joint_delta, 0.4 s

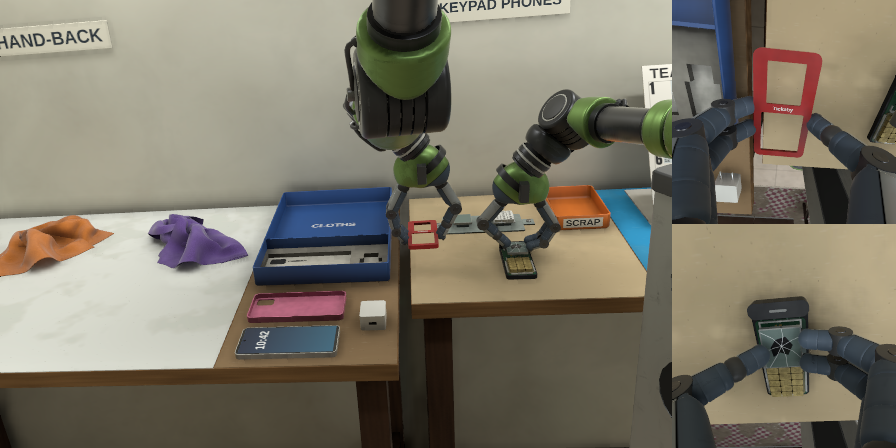R joints 4 -3 83 41 -66 104, 472 -180 21, 2 3 -100, -51 -86 -3, 23, tips 0 -20 130, 12 20 131, -12 20 131. L joints -21 25 54 40 -87 77, 535 -33 66, 0 0 -100, -50 -87 0, 43, tips 0 28 145, 12 -32 147, -12 -32 146. Torso joints 750. Base. Camera -411 524 573, 84 -35 -40, -42 -90 -9

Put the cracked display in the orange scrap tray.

R576520532493459432485t500505498i500496498m500496498 L500501498500500500485t500466485i500533488m500532489 B500500500
